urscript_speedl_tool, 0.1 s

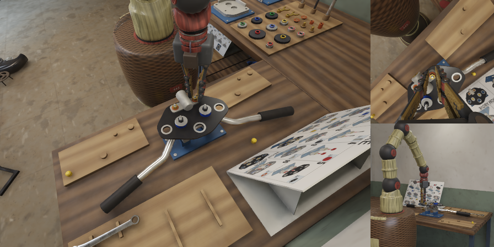R 1 432 419, 0 100 0, 98 0 -22, 18. Camera 1422, -6 82 57, 100 7 0

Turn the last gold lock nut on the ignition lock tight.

speedl(in_tool([-0.010, -0.005, 0.005, 0.02, 0.01, 0.08]), a=5)
rq_move(239)
